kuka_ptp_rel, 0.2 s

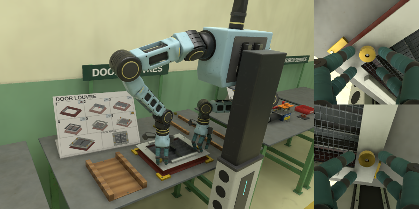R joints -30 -1 -55 101 -22 -87 134, 96 38 59, -8 -1 -100, 17 -99 0, 33, tips 18 -25 131, 19 25 131, -19 24 131, -19 -24 131. L joints 42 78 -124 126 16 -43 -136, 109 285 60, -6 -6 -100, 75 -66 0, 33, tips 19 25 131, 19 -25 131, -19 -24 131, -19 24 131. Torso joints 893. Base. Camera -606 924 685, 73 -59 -35, -60 -79 9

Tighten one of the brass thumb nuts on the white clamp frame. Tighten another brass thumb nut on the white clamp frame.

R: PTP_REL {A1 6.41, A2 3.04, A3 -6.12, A4 -0.39, A5 4.15, A6 -2.90, A7 -16.98}
R: GRIP(33.3)
L: PTP_REL {A1 -4.11, A2 1.05, A3 3.74, A4 0.12, A5 -3.30, A6 1.07, A7 25.07}
L: GRIP(32.9)
